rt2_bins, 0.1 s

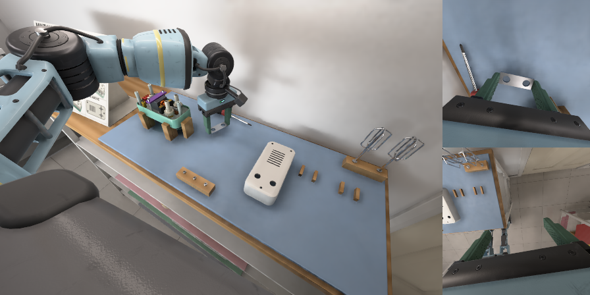R 417 -350 297, -1 0 -100, 0 -100 0, 110. L 583 231 47, -1 -1 -100, -87 49 0, 68. Base. Head 25 48. Camera 186 33 428, 61 28 -74, 42 -91 0

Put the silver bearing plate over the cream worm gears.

0 128 128 128 128 128 128 0 126 134 147 128 128 132 110 128 128 128 128 128
